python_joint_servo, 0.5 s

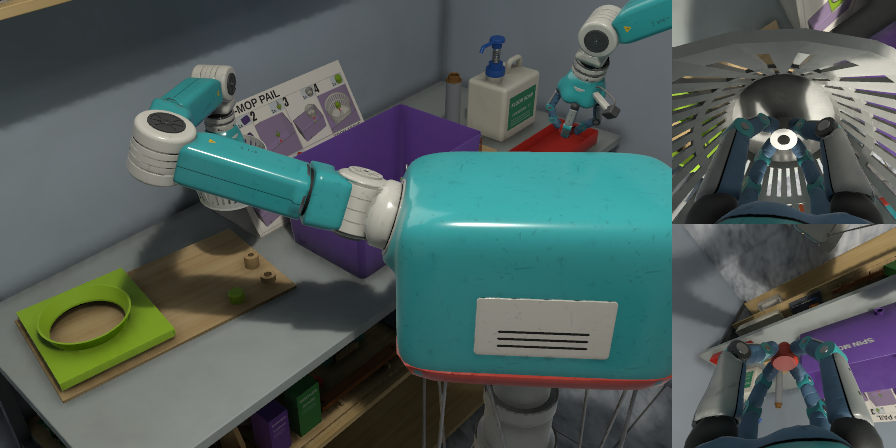R joints 159 48 -129 119 -42 46 173, 380 -95 309, 26 12 -96, 30 93 20, 21, tips 0 -17 122, 18 0 123, 0 17 122, -16 0 122. L joints 73 119 -74 108 -70 84 -21, 313 565 216, 1 0 -100, 89 -46 1, 21, tips 0 16 123, 16 0 122, 0 -18 123, -18 0 123. Torso joints 386. Base. Camera -936 163 961, 82 13 -55, 12 -99 -5
right.servo_j([2.777, 0.840, -2.256, 2.069, -0.725, 0.795, 3.021])
right.gripper.move(0.021)
right.move_thumb(0.000, -0.017, 0.122)
right.move_index(0.018, 0.000, 0.123)
right.move_middle(0.000, 0.017, 0.122)
right.move_ring(-0.016, 0.000, 0.122)
left.servo_j([1.281, 2.077, -1.284, 1.891, -1.222, 1.465, -0.365])
left.gripper.move(0.021)
left.move_thumb(0.000, 0.016, 0.123)
left.move_index(0.016, 0.000, 0.122)
left.move_middle(0.000, -0.018, 0.123)
left.move_ring(-0.018, 0.000, 0.123)
torso.move(0.386)
base.move(0.000, 0.000, 0.000)

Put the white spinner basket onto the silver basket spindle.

right.gripper.move(0.006)
right.move_thumb(0.002, 0.011, 0.102)
right.move_index(-0.022, -0.004, 0.088)
right.move_middle(0.006, -0.018, 0.094)
right.move_ring(0.016, -0.004, 0.098)
left.servo_j([1.383, 1.802, -1.095, 1.904, -1.234, 1.670, -0.010])
left.gripper.move(0.006)
left.move_thumb(0.000, -0.005, 0.110)
left.move_index(-0.012, 0.000, 0.103)
left.move_middle(0.000, 0.014, 0.102)
left.move_ring(0.013, 0.000, 0.103)
